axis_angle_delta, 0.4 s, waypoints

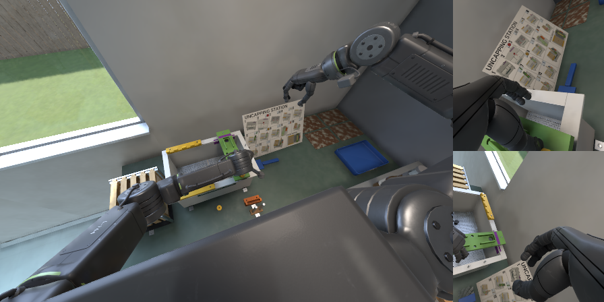R 424 -361 546, 0 0 -100, 82 58 0, 27, tips 12 19 104, 20 59 105, 5 59 105, -8 34 56, -18 33 50. L 386 -215 261, 0 0 -100, -76 65 0, 57, tips 6 -11 105, 20 -81 105, 5 -81 105, -8 -34 55, -18 -33 49. Base. Head -19 57. Camera 121 -26 865, 51 -18 -84, -33 -94 0

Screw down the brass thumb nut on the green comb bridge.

right position: -0.2 0.0 0.1; rotation: -0.72 -0.69 0.01 0.1; thumb: 0.0 0.0 0.0; index: 0.0 -0.1 0.0; middle: 0.0 0.0 0.0; ring: 0.0 0.0 0.0; little: 0.0 0.0 0.0
left position: -1.3 1.6 0.0; rotation: -0.29 0.08 0.95 0.3; gripper: 7.3; thumb: 1.4 1.7 -0.1; index: 0.0 0.0 0.0; middle: 0.0 0.1 0.0; ring: 0.0 0.0 0.0; little: 0.1 0.0 -0.1
base: 0.0 0.0 0.0
head: 0.1 0.0
